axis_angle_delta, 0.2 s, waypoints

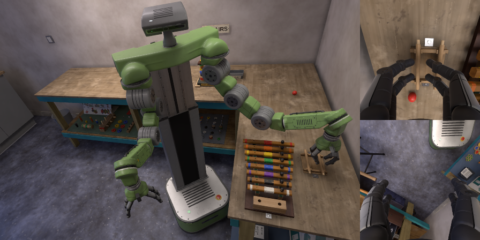R 387 -360 102, 0 0 -100, 0 100 0, 126, tips 18 -74 147, 18 74 147, -18 74 147, -18 -74 147. L 545 488 62, 0 0 -100, -62 -78 0, 23, tips 18 20 147, 18 -19 146, -18 -20 147, -18 20 146. Base. Camera 963 -277 955, -75 21 -62, 38 91 -15

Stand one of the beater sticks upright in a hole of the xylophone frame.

right position: 0.0 0.0 0.0; rotation: 0.38 0.92 0.09 0.1
left position: 0.0 0.4 -1.8; rotation: -0.40 0.91 -0.10 0.1; gripper: 2.0; thumb: 0.0 -0.3 0.0; index: 0.0 0.2 0.0; middle: 0.0 0.3 0.0; ring: 0.0 -0.2 0.0
base: 0.0 0.0 0.0
